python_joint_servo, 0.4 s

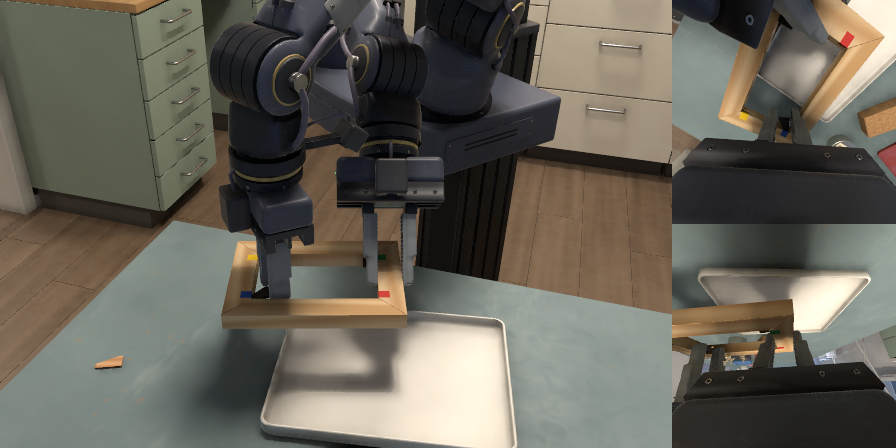R joints -60 87 8 44 -38 29 29, 398 469 893, 35 55 -76, -84 54 0, 25. L joints 20 38 -4 80 -20 57 -23, 508 420 897, -1 0 -100, 17 99 0, 19. Torso joints 516. Camera 761 927 1316, -46 -71 -53, -84 54 0
right.servo_j([-1.054, 1.527, 0.133, 0.769, -0.665, 0.507, 0.503])
right.gripper.move(0.025)
left.servo_j([0.352, 0.655, -0.062, 1.389, -0.344, 0.991, -0.393])
left.gripper.move(0.019)
torso.move(0.516)

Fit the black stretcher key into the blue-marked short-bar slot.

right.servo_j([-1.056, 1.526, 0.130, 0.770, -0.666, 0.508, 0.506])
right.gripper.move(0.000)
left.servo_j([0.359, 0.649, -0.065, 1.416, -0.347, 0.968, -0.395])
